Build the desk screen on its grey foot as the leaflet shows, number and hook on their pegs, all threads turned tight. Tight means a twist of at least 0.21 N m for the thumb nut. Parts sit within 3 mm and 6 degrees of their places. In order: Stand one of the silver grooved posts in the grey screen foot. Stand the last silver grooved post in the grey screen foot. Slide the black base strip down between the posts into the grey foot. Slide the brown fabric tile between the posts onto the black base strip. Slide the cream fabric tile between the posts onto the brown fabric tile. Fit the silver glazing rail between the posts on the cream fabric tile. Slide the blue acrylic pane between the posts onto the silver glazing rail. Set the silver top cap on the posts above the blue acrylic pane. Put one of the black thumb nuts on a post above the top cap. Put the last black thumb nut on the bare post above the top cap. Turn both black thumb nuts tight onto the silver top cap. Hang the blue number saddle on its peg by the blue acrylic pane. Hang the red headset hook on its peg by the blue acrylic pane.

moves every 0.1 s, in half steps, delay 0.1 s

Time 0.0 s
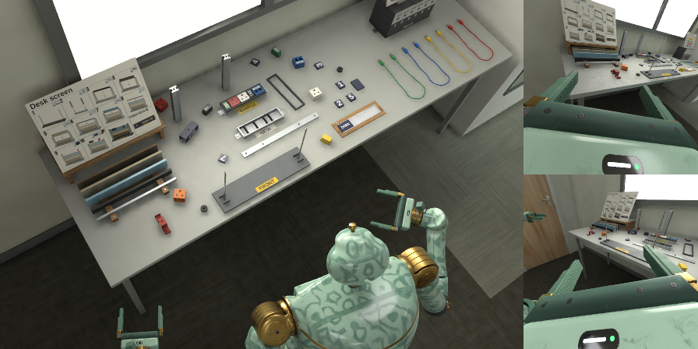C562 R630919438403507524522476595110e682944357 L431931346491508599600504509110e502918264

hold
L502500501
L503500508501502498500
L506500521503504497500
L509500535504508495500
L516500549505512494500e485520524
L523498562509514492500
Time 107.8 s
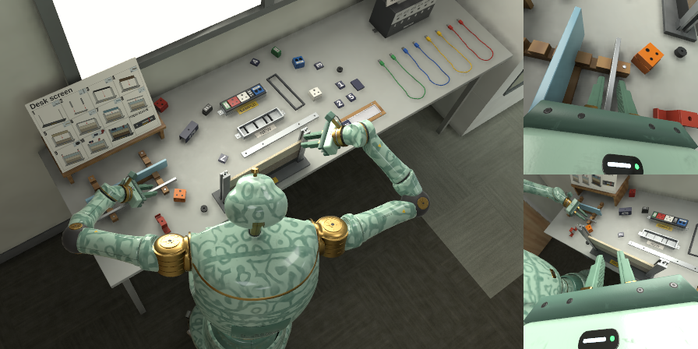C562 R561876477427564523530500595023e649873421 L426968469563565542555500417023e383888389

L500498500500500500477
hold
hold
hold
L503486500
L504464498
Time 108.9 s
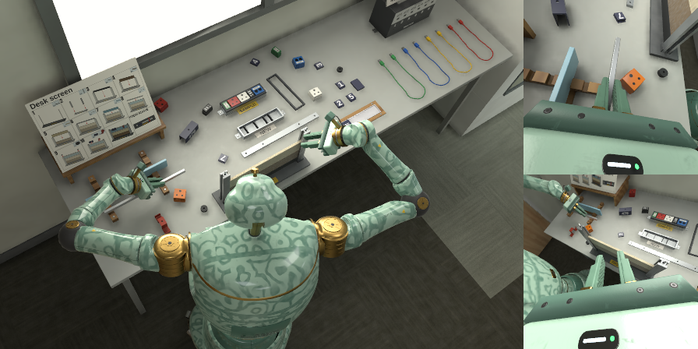C562 R561876477427564523530500595023e649873421 L440952474563565543555501417009e382882390

L594440526e510468549
L595440527
L595440527
L595440527498500499500
L593440528
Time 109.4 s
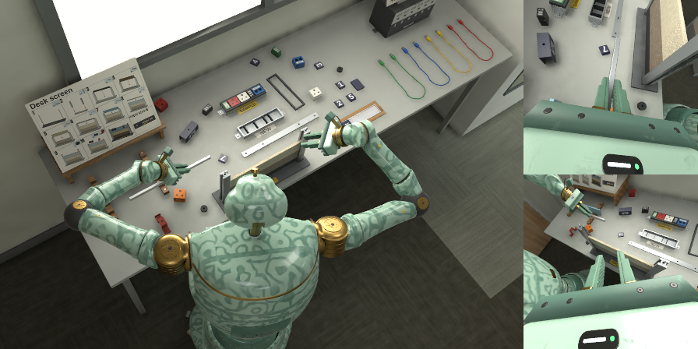C562 R561876477427564523530500595023e649873421 L464936481563565542555500417009e387873406

L594438529e542448571
L593440528e550444570
L594440526
L593440528
L593440528
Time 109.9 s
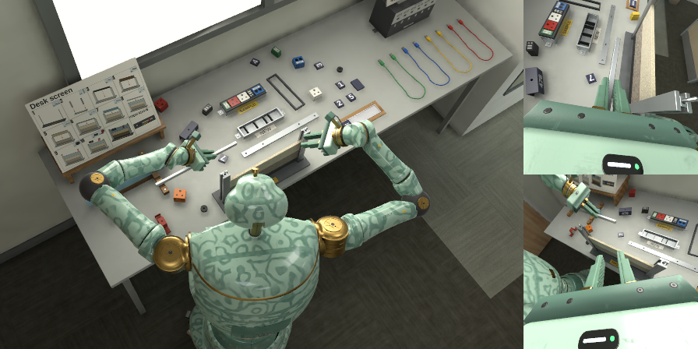C562 R561876477427564523530500595023e649873420 L489921489564565542555500417009e400860423

R500498497500502500500 L594440529
R500498497 L597446529e570468553
L600454529e579472553
L603462531e589474551
L604468533
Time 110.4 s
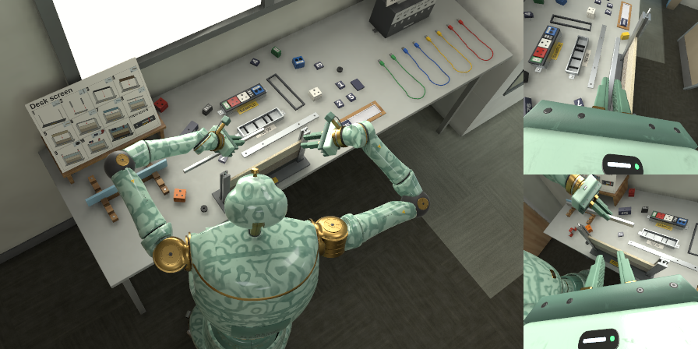C562 R561876477427564524531500595023e649873421 L514909497564565542555500417009e420852438

L606478531
L604488533
L593494530
L572498523
L545498513
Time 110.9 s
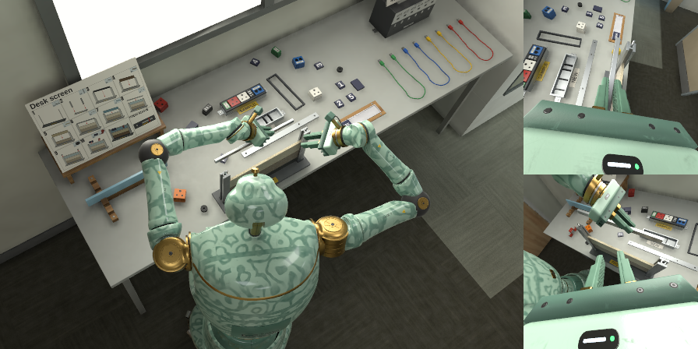C562 R561876477427564524531500595023e649873420 L539906505564565542555500417009e443853446

L519498506
hold
hold
hold
hold
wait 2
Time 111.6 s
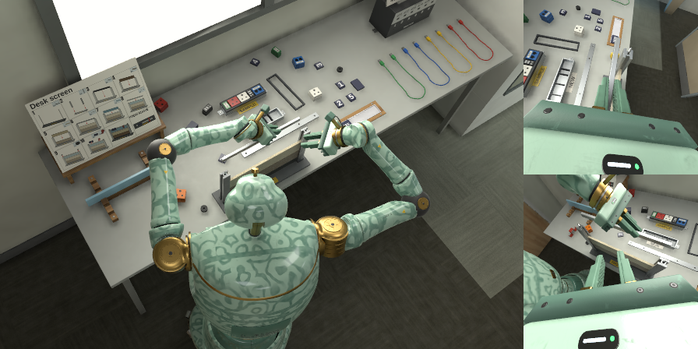C562 R561876477427564524531500595023e649873420 L542906506564564542555500417009e445854447

hold
L510502479499500502500
L523506462499500504500
L527518457e520484499
L520528465e516494500
L510532479499502502500e509506502
